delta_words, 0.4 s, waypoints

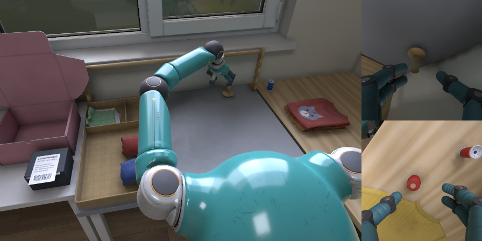R 687 593 476, 1 100 0, 52 0 85, 65, tips 0 -42 145, 12 41 147, -12 41 146. L 185 600 976, 28 83 49, -86 -1 51, 47, tips 0 33 145, 12 -31 146, -12 -32 146. Base. Camera 721, 0 65 76, 100 0 0

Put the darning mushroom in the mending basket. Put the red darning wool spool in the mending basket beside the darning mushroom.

R right 14 down 6 near 27 tipnear 1 cw 3 open 1t500500500i500500500m500500500 L right 26 down 4 away 13 tipaway 2 cw 3 tipright 2 close 1t500500500i500501500m500501500 B500500500
